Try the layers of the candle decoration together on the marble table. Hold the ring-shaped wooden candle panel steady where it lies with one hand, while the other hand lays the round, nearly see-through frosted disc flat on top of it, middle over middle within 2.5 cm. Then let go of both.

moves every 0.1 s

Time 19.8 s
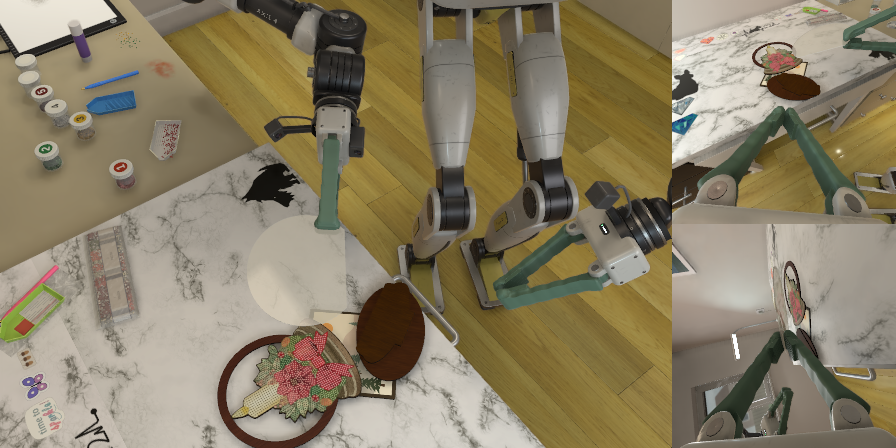C552 R498677384496525403501597525000e444647502 L552678359418554479489521597000e686619403

R488499458506495500500 L455508482506484512500
R488500458506495500500 L456508482505485511500
R488500458506495500500 L456508482505485511500
R489500461505496500500 L456508482505485511500
R490500464505496499500 L457508482505485511500
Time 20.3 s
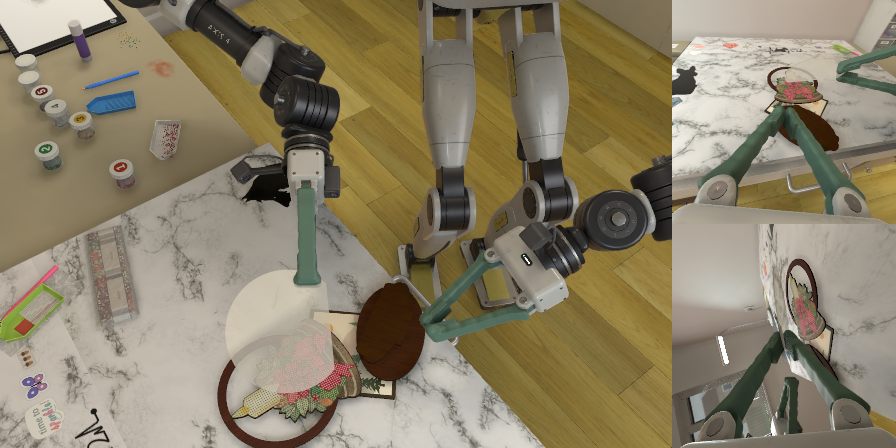C552 R492677362503534406498594534000e430636478 L528682349416540462461506592000e666637406

R491500471505496499500 L460510482504488508500
R492500477504497500500e486471472 L463511483502491506500
R495500484 L466511483
R497500490501499500500 L469513484500498501500
R499500496501499500500 L475513487
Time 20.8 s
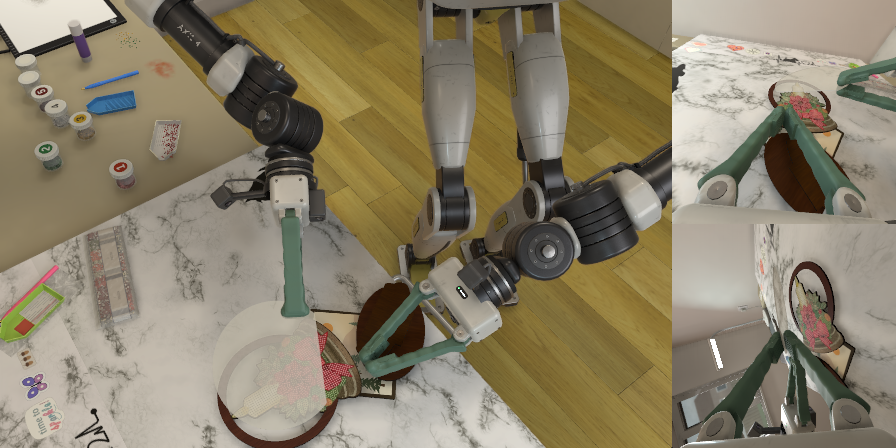C552 R489677352507538408497592538000e424624466 L510689340418535455452499588000e641642411

L481512490500499500500
R501499500 L488511493
L494509497
L497508498
L498506499
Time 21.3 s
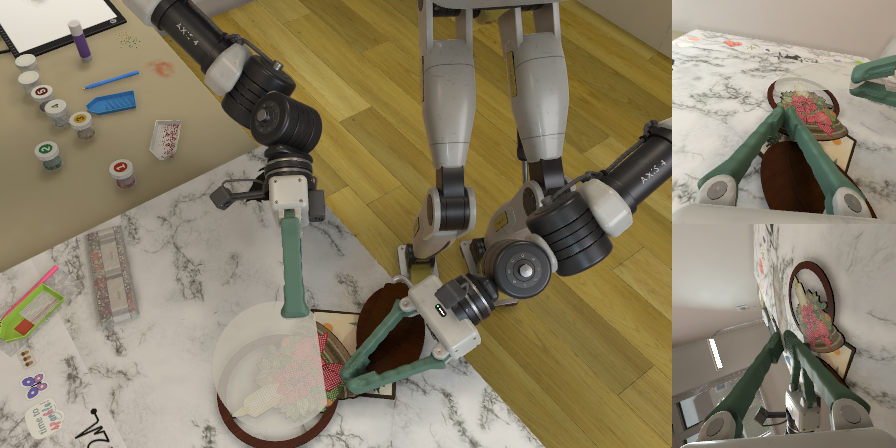C552 R490677352507539408497592539000e424623466 L505694337418535454451499587000e629641414

L498504500
hold
hold
hold
R500501499
R500503499
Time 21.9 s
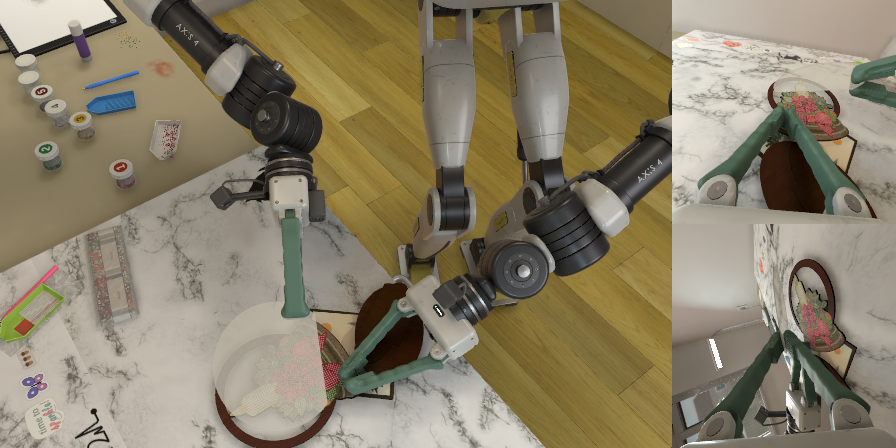C552 R490678352507539408497592539000e424624466 L505694337418534454451499587000e628641414

R502507499
R503510500
R504511500
R504511499
R503508499
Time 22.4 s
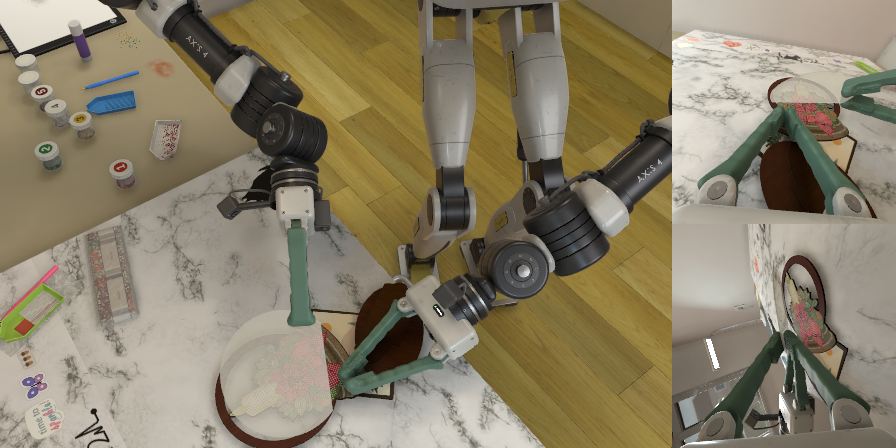C552 R491683352507539408497592539000e426630467 L505694337418534454451499587000e628641414

R501504500501500500534
R500502500
hold
hold
hold
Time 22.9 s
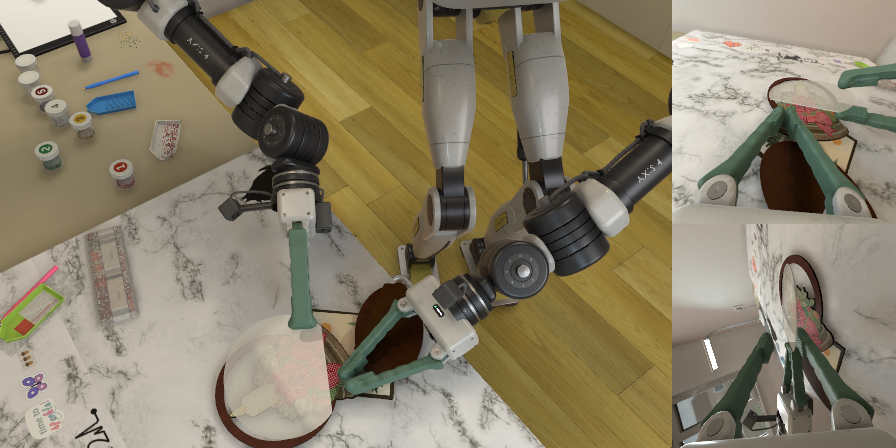C552 R492683352507539408497592539039e427631468 L505694337418534454451499587000e628641414

hold
hold
R500502500501500500500
R500504501503500500500
R500509502506500500500
R500512502508500500500
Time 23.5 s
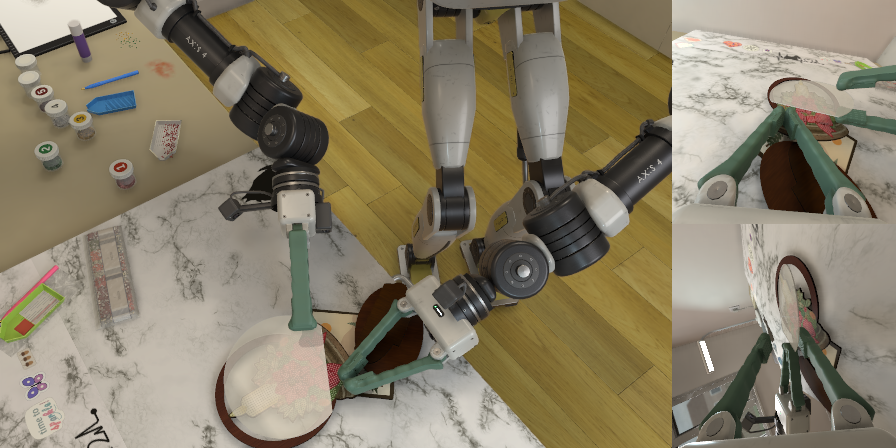C552 R492685352507543410497590543040e426629466 L505694337418534454451499587000e628641414

R500511502510500501500
R500506500510499501511
R502500496510499500500
R501496494510500500534
R501494494510500500500
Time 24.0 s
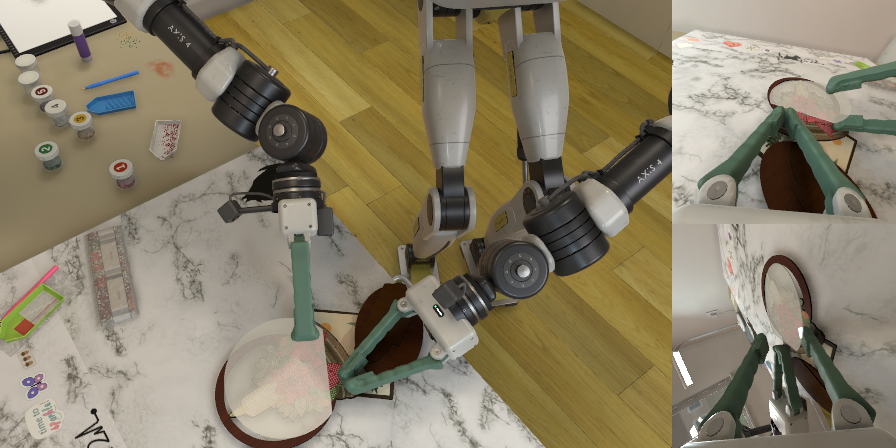C552 R492687351507558419496581558058e423621459 L505694337418534454451499587000e628641414

R499494494510500501539
R500494494509499501500
R498494494509500501534e502495479
R498496496507500500500
R498498498505500500519
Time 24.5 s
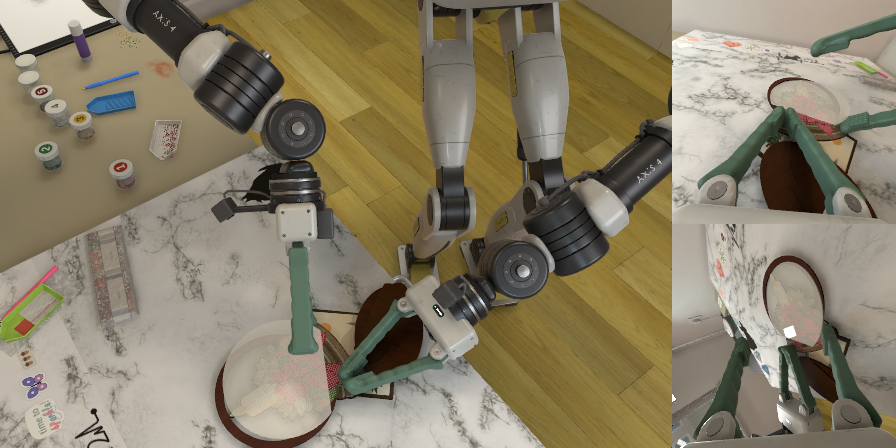C552 R492683348506569428495572569117e424616449 L505694337418534454451499587000e628641414

hold
R500500503
R499501520
R498500535
R498500528
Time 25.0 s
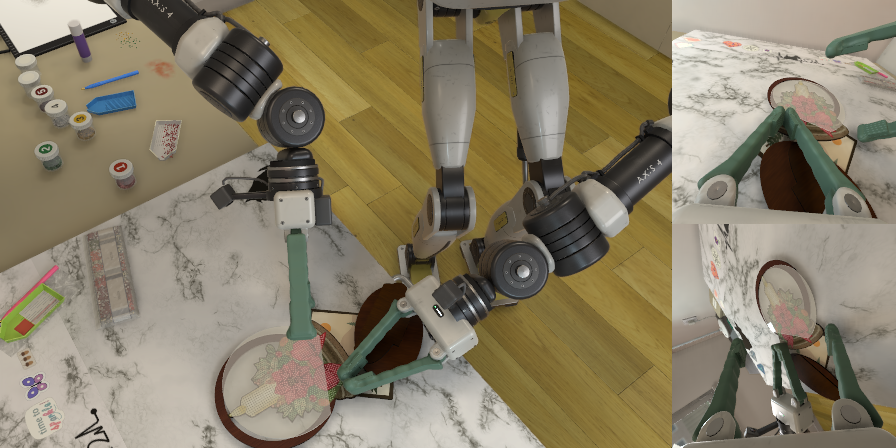C552 R491683356506571430494571571124e421610451 L505694337418534454451499587000e628641414

R500500511
hold
L501503499
hold
hold
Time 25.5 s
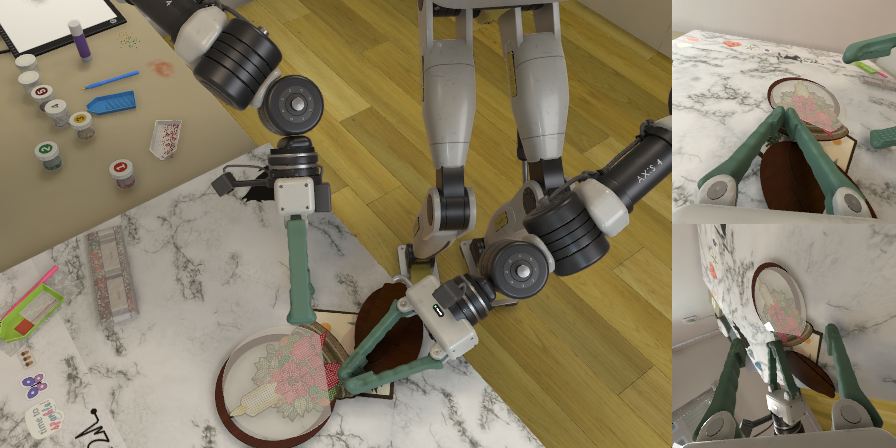C552 R491683359506571430494571571124e420607452 L505694337418534454451499587000e628641414

R501499499 L501500499
R502498498500499500460 L502496500
R505498498500498500460 L505491502
R509498498499498500460 L510487505500500500509
R511501499499497500460 L519483510
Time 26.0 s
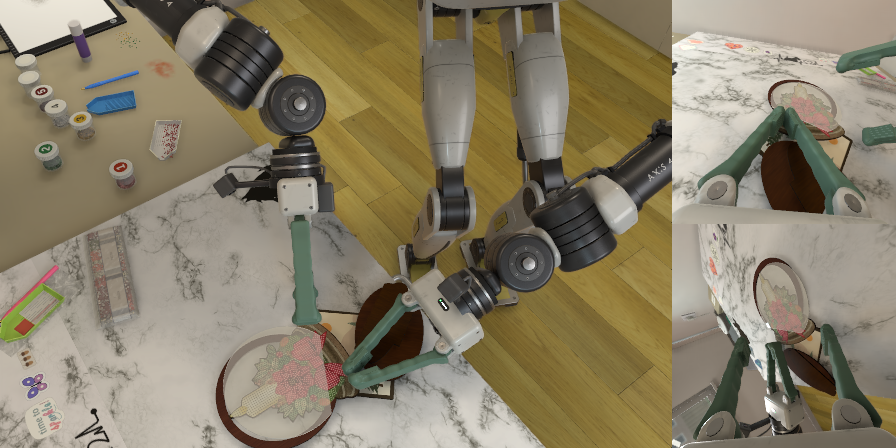C552 R493682358508570429493571570105e421608452 L507691338418535454451499587000e633641412

R510504500500497500460 L527481514500500500540
R510506501500497500467 L535480518500501501540
R511506501499497500467 L540479521500501501540
R511506501499497500500 L543479523500500500540
R511506500499497500488 L543479523500500500540
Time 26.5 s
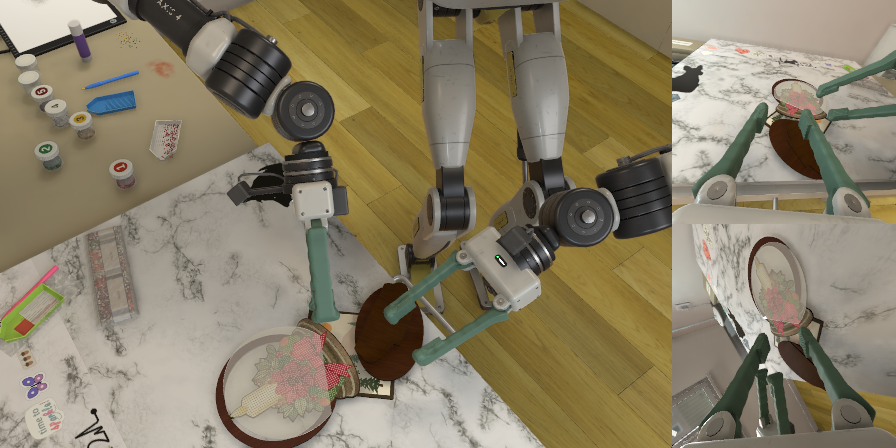C552 R499685358512570429489572569046e422614452 L526680349419535454450499587057e661643410

R509506500 L541481522500501500540
R508507500500498500500 L537483520500501501540
R505506500 L527487515500501501538
R502506500 L515493508
L505497503
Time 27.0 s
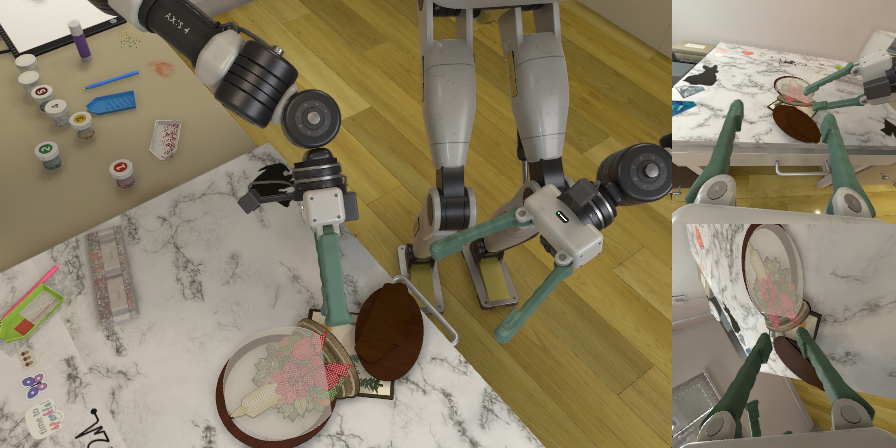C552 R502688358514570429487572568039e424619453 L542672358418535454451499587123e680642412

R499503500
hold
L500500500
hold
R500500500
hold
R501503500
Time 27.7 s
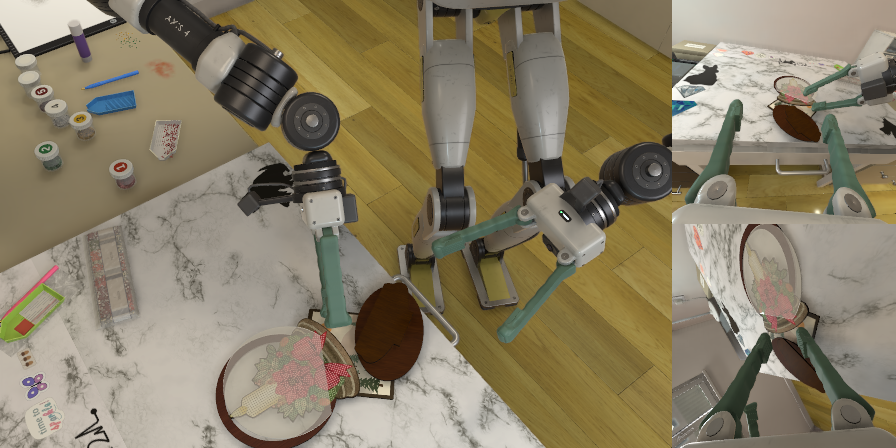C552 R502689358514570429487572568039e424619453 L542672358418535454451499587124e681641412

R501506500
R500508500
R500507500
R500505500
R500505500
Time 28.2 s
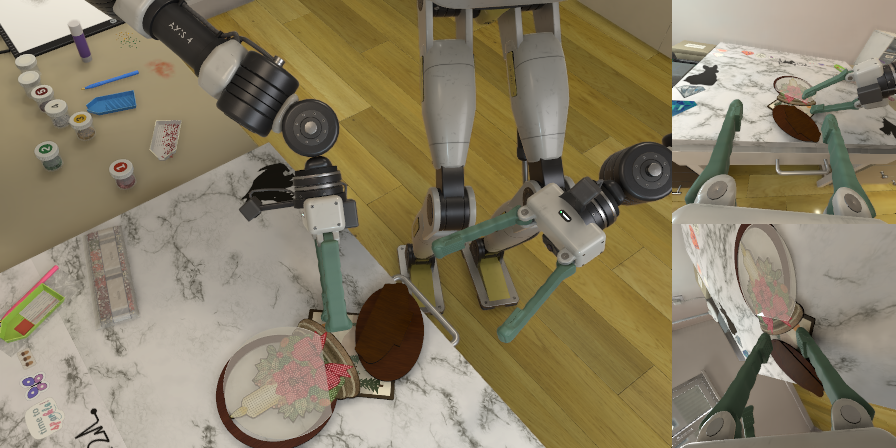C552 R502692358514569429487572568039e425622454 L542672358418534454451499587124e681641412

R499505500
R498504500
R494504500
R488504500
R481504500
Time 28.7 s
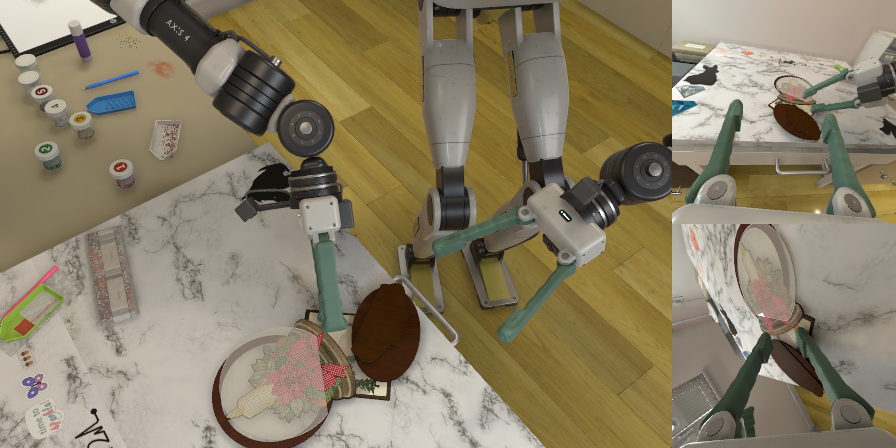C552 R500692358514569429487572568038e423619454 L542672358418534454451499587124e681641412

R474504500
R471504500
R471504500
R470504500
R470504500
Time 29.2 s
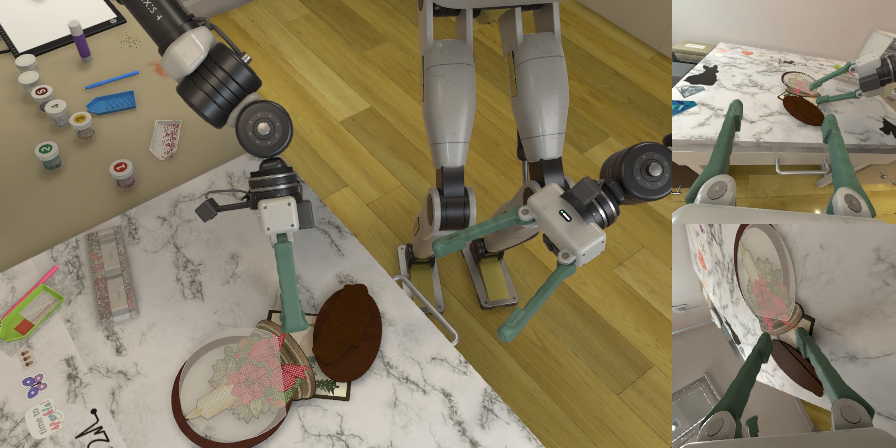C552 R486692358514569429487572568038e419603455 L542672358418534454451499587124e681641412

R470505500
R470505500
R470504500
R471504500
R474505500
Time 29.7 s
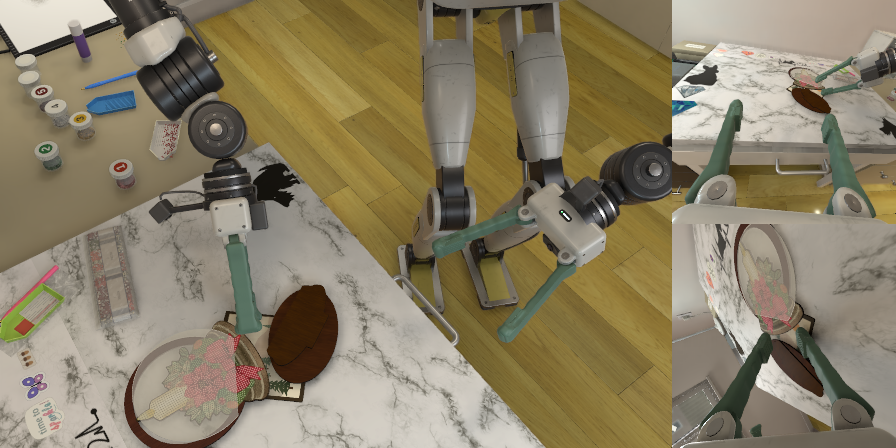C552 R471692357514569429487572568038e419587452 L542672358418534454451499587124e681641412

R480505501
R486504501
R492505501
hold
hold
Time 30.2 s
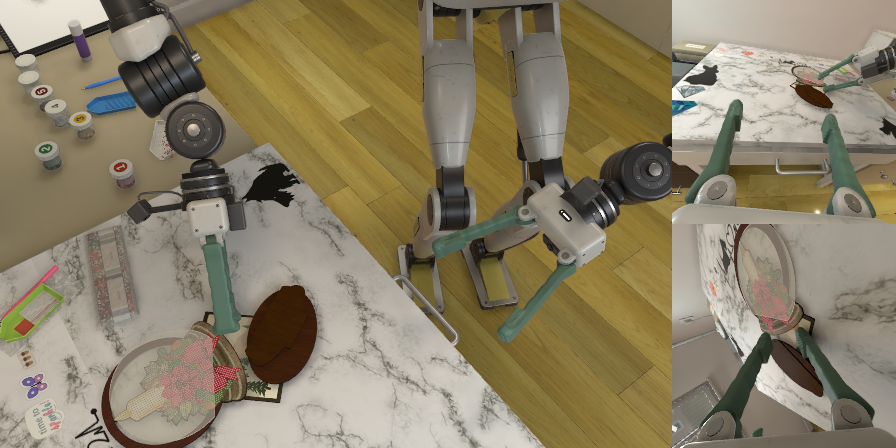C552 R466692357514569429487572568038e419582451 L542672358418534454451499587124e681641412

R498500500
R498496501500500500507
R499490503500500500500
R499483507500500500540
R498473515500500500540
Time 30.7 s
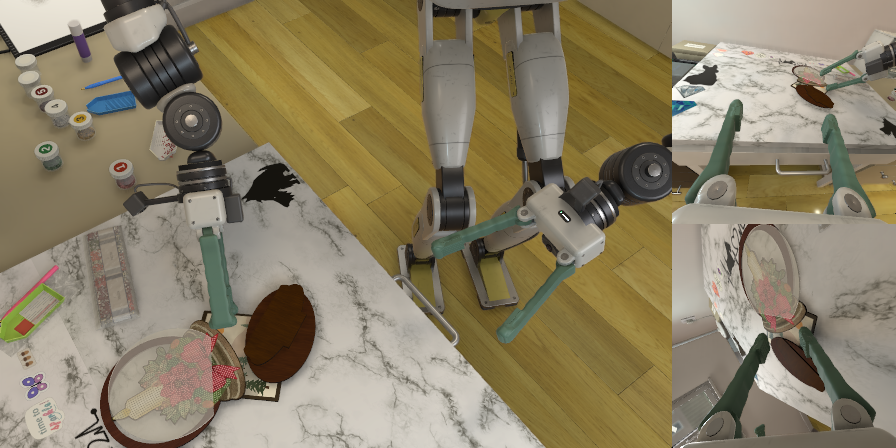C552 R465688359514570430487572568053e420575450 L542672358418535454451499587124e681641412

R497466522500500500540
R496464525500500500540
R496467524500500500540
R497477516500500500528
R499489508
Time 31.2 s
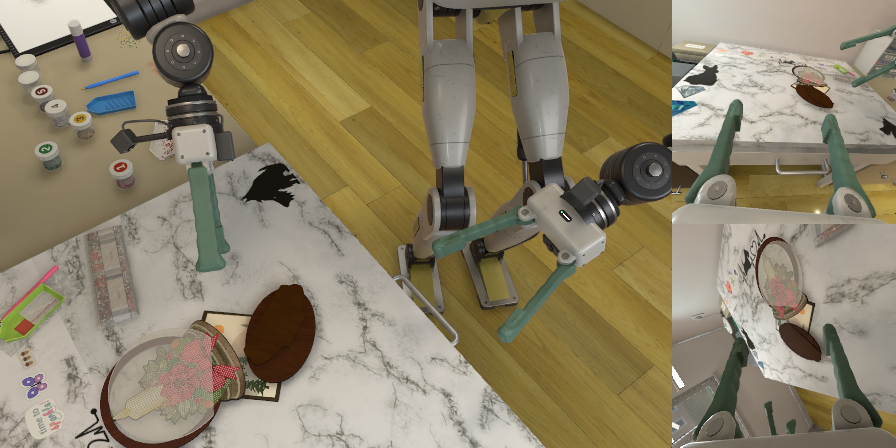C552 R463671370513570429487572568123e428549449 L542672358418534454451499587124e681641412

R499497502
hold
R500500500
hold
hold
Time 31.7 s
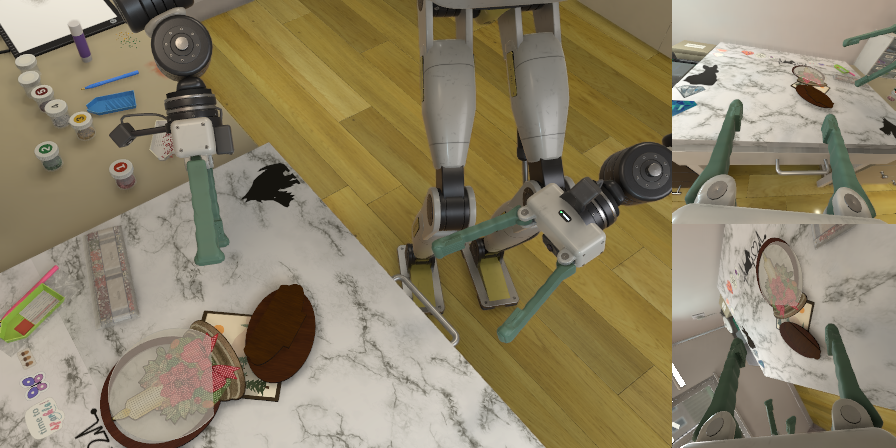C552 R463670371514570430487572568124e428548450 L542672358418534454451499587124e681641412

hold
hold
hold
hold
hold
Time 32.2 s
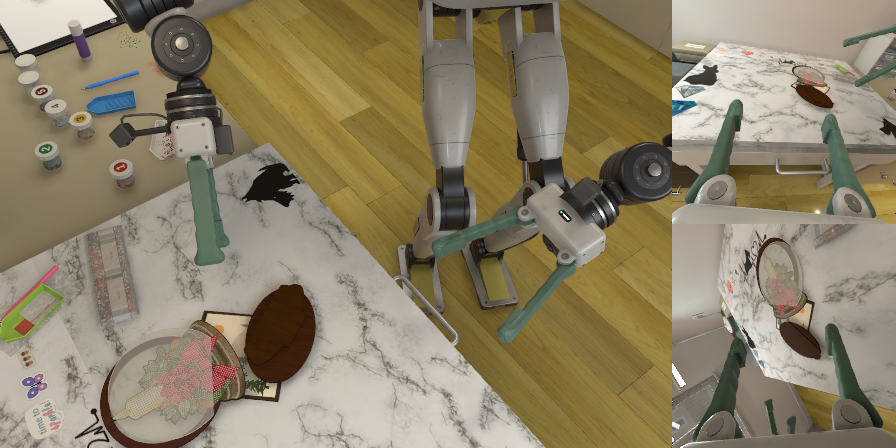C552 R463670371514570430487572568124e428548450 L542672358418534454451499587124e681641412

hold
hold
hold
hold
hold
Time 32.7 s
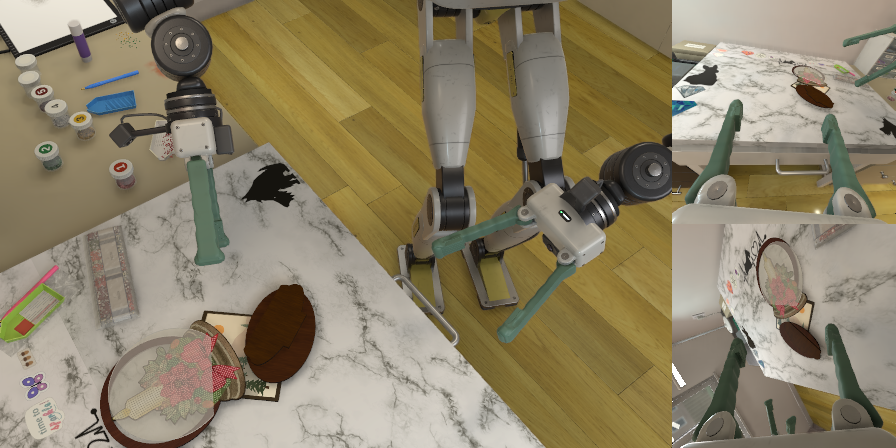C552 R463670371514570430487572568124e428548450 L542672358418534454451499587124e681641412

done
